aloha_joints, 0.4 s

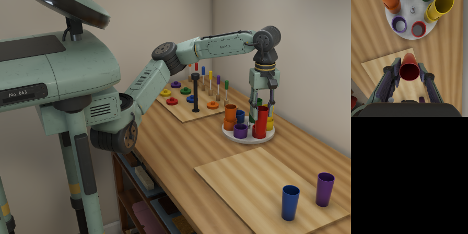R joints -41 109 72 94 -112 -105 -132, 707 -82 159, -1 -1 -100, 96 -29 0, 40. Torso joints 611. Base. Camera -38 -1025 747, 37 81 -45, 90 -43 -3
[-0.720, 1.906, 1.261, 1.639, -1.951, -1.833, -2.300, 0.33, 0.611, 0.000, 0.000, 0.000]

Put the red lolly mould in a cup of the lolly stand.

[-0.764, 1.900, 1.311, 1.468, -1.884, -1.849, -2.180, 0.31, 0.611, 0.000, 0.000, 0.000]
